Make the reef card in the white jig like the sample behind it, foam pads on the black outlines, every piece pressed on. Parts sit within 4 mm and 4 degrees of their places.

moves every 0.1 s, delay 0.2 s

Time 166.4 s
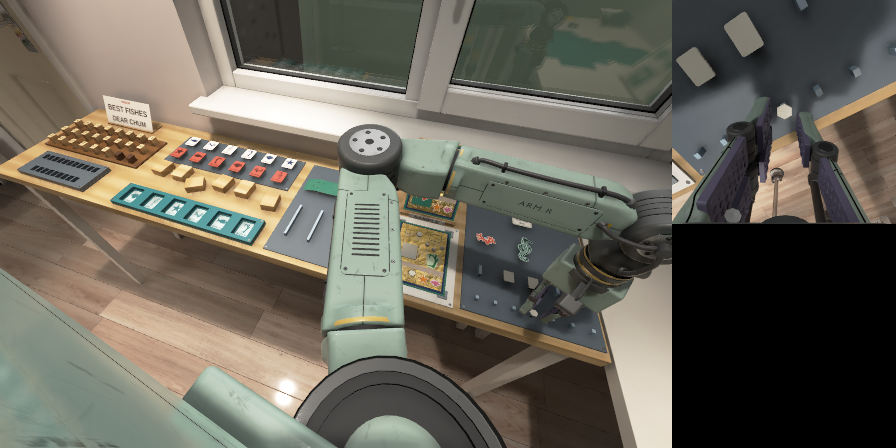C550 R597625305500600500565500424021e514567339

hold
R500501500
hold
hold
hold
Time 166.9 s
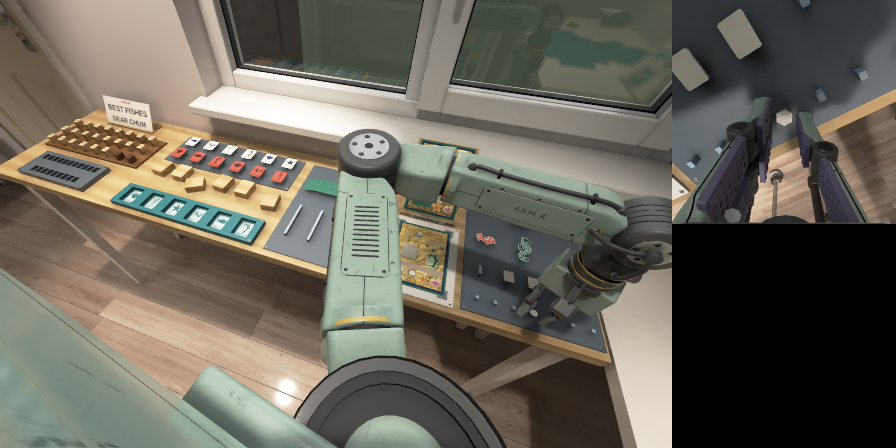C550 R597627305500600500565500424021e513568339

R500500500500500500490
hold
hold
hold
hold
hold
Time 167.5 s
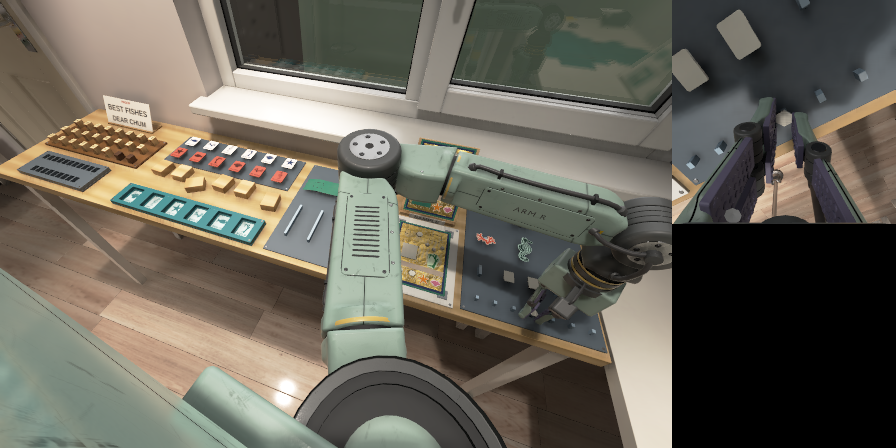C550 R597627305500600500565500424013e513568339

R499497500
R499493500
R497490503
R492487509
R484488517
R475490525e467495499
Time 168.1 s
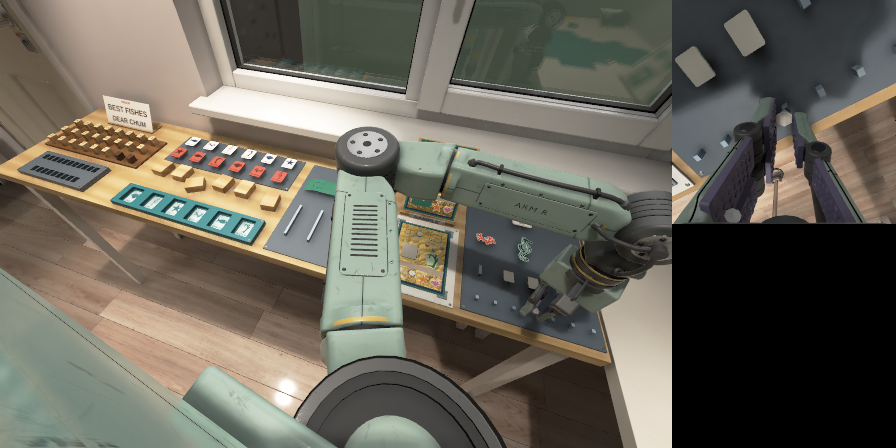C550 R596624306500600500565500424013e513567339

R469494532e460496497
R464496537e454500495
R460499540e453503492
R460500540e454503490
R461500540e457503488
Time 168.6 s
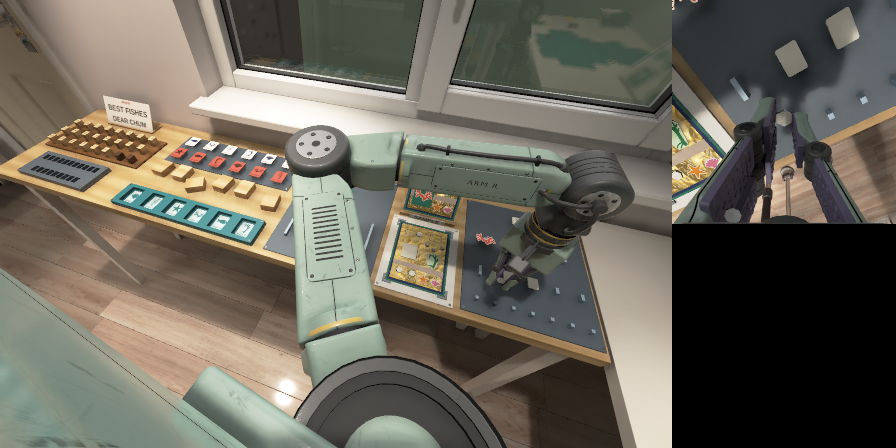C550 R579620324500600500565500424013e490566336

R462499539e463504488
R461500539e466505487
R460501540e468503486
R462504538e471503486
R465505536
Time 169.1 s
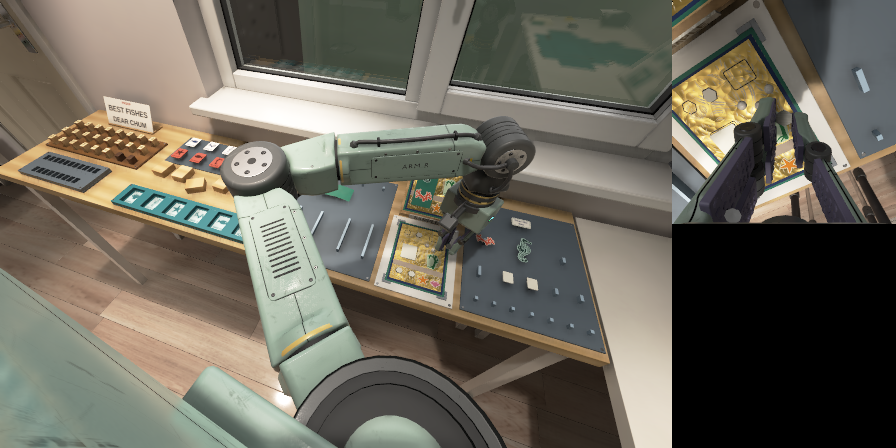C550 R558621345500600500565500424013e470569330

R471510529
R480515521
R488517512
R495514505
R499510501
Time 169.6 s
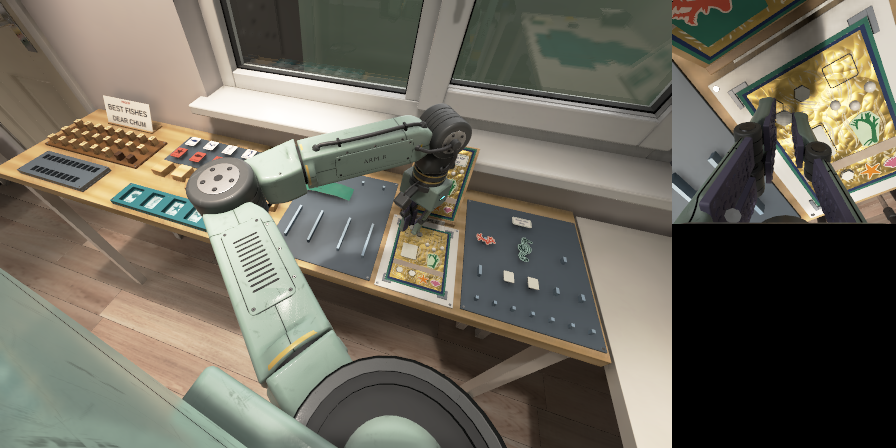C550 R545625358500600499565500424013e462572325

R501507500
hold
hold
R500500500
hold
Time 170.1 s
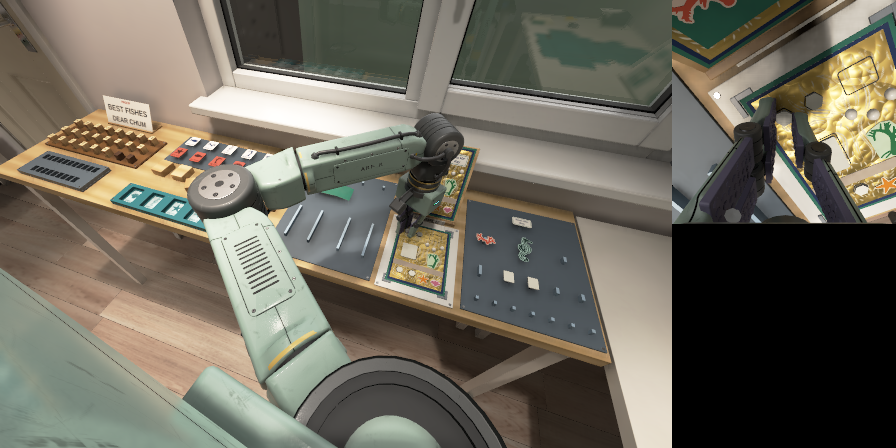C550 R544629358500600500565500424013e461574325

hold
R500500500500499500508
hold
R500500500500500500500
hold
R500499500
R500496500
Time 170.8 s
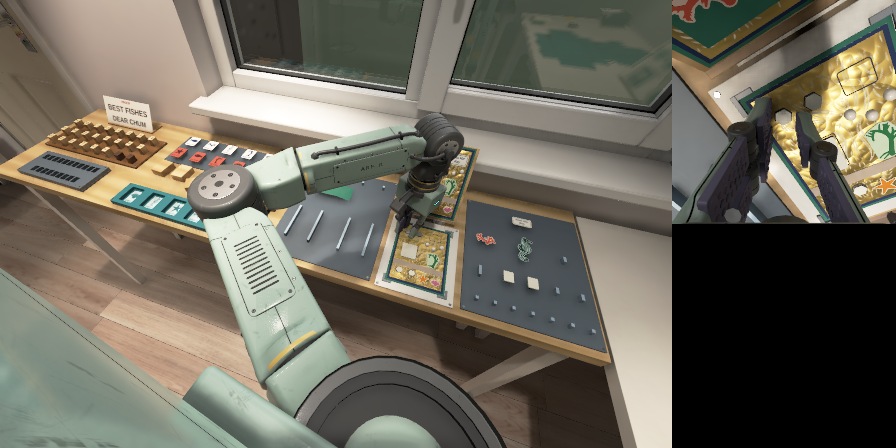C550 R544629358500600500566500425021e461574325

R500494500e501494500
Re499496501
hold
hold
hold
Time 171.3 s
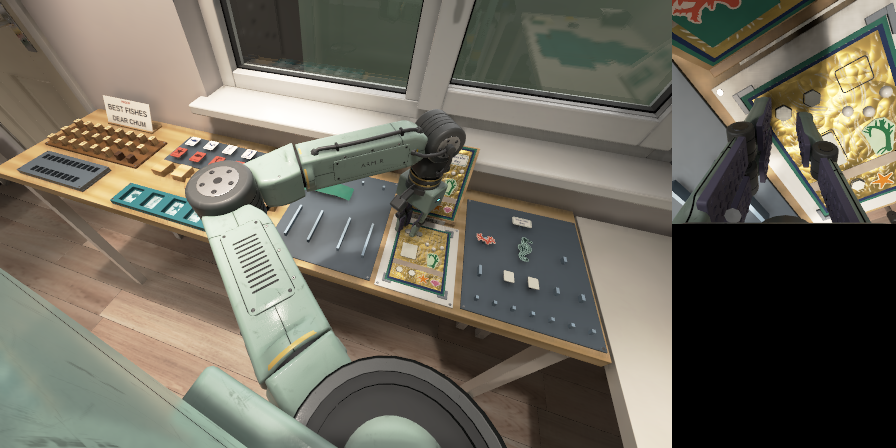C550 R544628358500600500566500424021e461573325

hold
R498500506504500503500
R497500512507500505500
R498501509505500504500
R499503504502500502500
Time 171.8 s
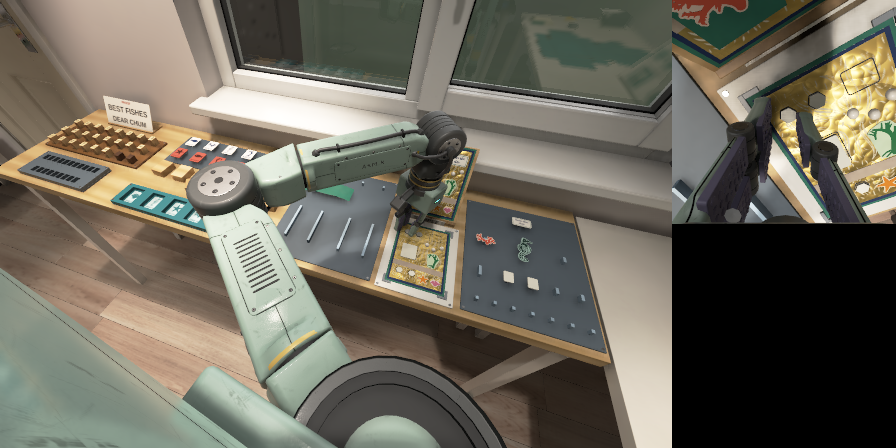C550 R544628360497600504566505425021e461573325

R499505501
R500506500
hold
R500505500
hold
